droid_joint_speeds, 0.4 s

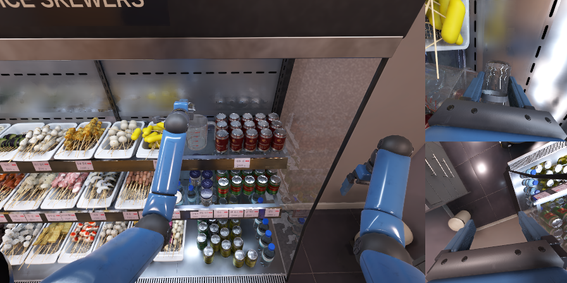R joints 20 48 64 0 -112 -20, 647 -422 263, 0 0 -100, 0 100 0, 94. L joints 2 38 88 -12 -54 -83, 818 274 438, 93 20 -30, 31 0 95, 52. Torso joints 781. Camera 114 16 885, 75 15 -65, 19 -98 0

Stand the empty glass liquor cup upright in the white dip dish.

[0.00, 0.00, 0.00, 0.00, 0.00, 0.00, 0.00, 0.04, 0.01, 0.28, 0.18, -0.58, 0.50, 0.55, 0.000]
